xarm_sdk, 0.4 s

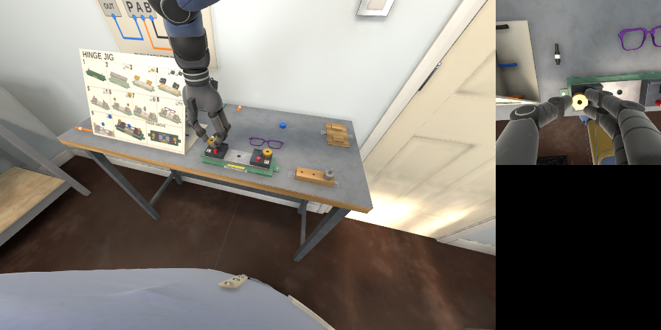R 475 302 80, 0 -1 -100, -1 -100 1, 19, tips 0 -21 176, 15 20 178, -15 20 177. Base. Camera 128 29 426, 61 25 -75, 38 -93 0
arm.set_servo_cartesian([475.0, 302.3, 79.7, 179.6, 0.2, -0.5])
arm.set_gripper_position(106)
arm.move_thumb(0.0, -21.3, 176.3)
arm.move_index(15.2, 20.4, 177.5)
arm.move_middle(-15.2, 20.0, 177.5)
base.move(0.0, 0.0, 0.0)

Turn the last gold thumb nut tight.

arm.set_servo_cartesian([476.4, 300.9, 80.6, 179.7, -0.1, -46.8])
arm.set_gripper_position(25)
arm.move_thumb(0.0, -10.1, 172.2)
arm.move_index(15.2, 14.0, 175.4)
arm.move_middle(-15.2, 12.1, 174.7)
